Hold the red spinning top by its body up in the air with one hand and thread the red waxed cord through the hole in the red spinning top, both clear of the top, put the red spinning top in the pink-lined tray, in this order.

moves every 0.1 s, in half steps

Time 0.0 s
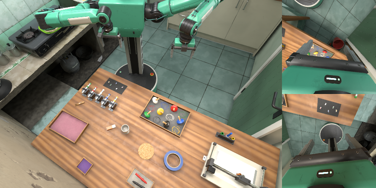C559 R446680459499600501401499513110e354637472 L557688437500600500599500487110e610630513

R498498502 L498498502
B501503500
B505509501
B511518502
B516528502
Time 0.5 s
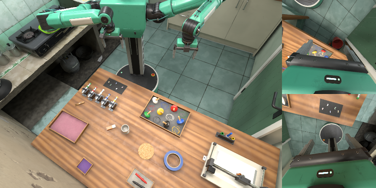C559 R450680456500600501401500512110e358637468 L562687434500600500599500488110e614630510

B520536503
B524543504
R502498504 B527549504
B529553504
B531556505
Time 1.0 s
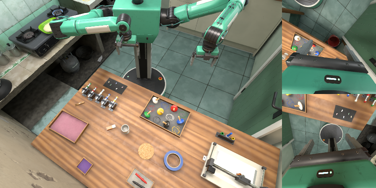C559 R477680437499600501401499511110e382637450 L588688417500600500599500489110e638630496

B532557505
B532558505
B531556505
B529552505
B527547504
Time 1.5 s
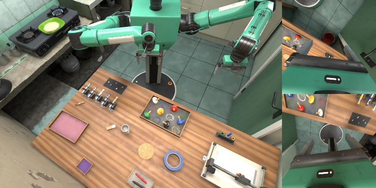C559 R505680418499600501400499509110e412637428 L617688400500600500600500491110e667630478

B523540503
B518533503
B514526502
B509516501
B504507501
